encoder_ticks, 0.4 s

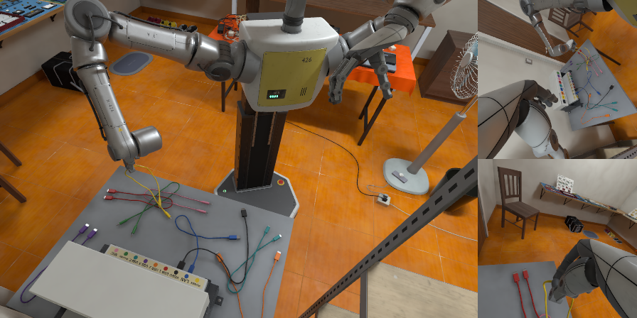R joints -18 118 -26 120 -97 76 7, 220 -600 162, 10 -22 -97, -91 -41 0, 0, tips 19 46 123, 20 56 125, 7 49 67, -11 46 60. L joints -31 147 81 125 131 -42 -26, 440 28 566, 50 0 -86, 13 99 8, 104, tips 9 10 133, 25 -112 135, 7 -113 135, -11 -113 131. Torso joints 774. Base. Camera 879 -369 923, -63 17 -76, 21 98 4
1844,3393,1758,3409,946,2918,2127,0,19,46,123,20,56,125,7,49,67,-11,46,60,1690,3715,2971,3470,3538,1572,1752,104,9,10,133,25,-112,135,7,-113,135,-11,-113,131,774,0,0,2048

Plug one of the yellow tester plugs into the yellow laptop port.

1810,3272,1740,3376,822,2930,2150,0,23,77,104,27,27,101,7,49,68,-11,46,60,1690,3715,2971,3470,3538,1571,1751,104,9,10,133,25,-112,135,7,-113,135,-11,-113,131,774,0,0,2048
